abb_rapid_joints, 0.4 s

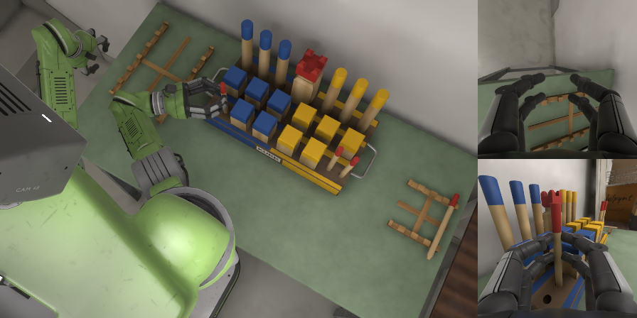R joints -59 15 40 10 -23 -145 -96, 469 2 144, 59 -81 1, -81 -59 -1, 7, tips 18 -12 146, 18 12 146, -18 12 145, -18 -11 146. L joints 32 -30 47 98 146 112 -69, 421 397 102, 37 17 -91, 93 -5 37, 38, tips 18 27 147, 18 -27 147, -18 -27 147, -18 27 146. Torso joints 720. Base. Camera 52 -308 1199, 26 17 -95, 50 -87 -2
T_ROB_R: MoveAbsJ [-59.1,15.4,40.2,10.5,-22.9,-144.9,-96.2], vmax, fine, tool0;
T_ROB_R: g_MoveTo 7.4;
T_ROB_R: Set_thumb [18.0,-11.7,145.6];
T_ROB_R: Set_index [18.4,11.7,146.1];
T_ROB_R: Set_middle [-18.4,12.4,145.3];
T_ROB_R: Set_ring [-18.4,-11.1,145.8];
T_ROB_L: MoveAbsJ [31.9,-29.9,47.4,98.5,146.1,112.1,-69.1], vmax, fine, tool0;
T_ROB_L: g_MoveTo 37.8;
T_ROB_L: Set_thumb [18.5,26.9,146.8];
T_ROB_L: Set_index [18.4,-26.8,146.8];
T_ROB_L: Set_middle [-18.4,-27.3,146.9];
T_ROB_L: Set_ring [-18.4,26.5,146.4];
Set_torso [720.2];
Set_base [0.0,0.0,0.0];

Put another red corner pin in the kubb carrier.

T_ROB_R: MoveAbsJ [-59.0,15.1,40.6,10.6,-22.9,-144.4,-96.5], vmax, fine, tool0;
T_ROB_R: g_MoveTo 9.7;
T_ROB_R: Set_thumb [18.1,-12.8,145.6];
T_ROB_R: Set_index [18.4,12.7,146.1];
T_ROB_R: Set_middle [-18.4,13.4,145.4];
T_ROB_R: Set_ring [-18.4,-12.2,146.0];
T_ROB_L: MoveAbsJ [31.9,-29.8,47.4,98.4,146.1,112.1,-69.1], vmax, fine, tool0;
T_ROB_L: g_MoveTo 37.7;
T_ROB_L: Set_thumb [18.5,26.7,146.9];
T_ROB_L: Set_index [18.4,-26.6,146.9];
T_ROB_L: Set_middle [-18.4,-27.5,146.9];
Set_base [0.0,0.1,0.0];
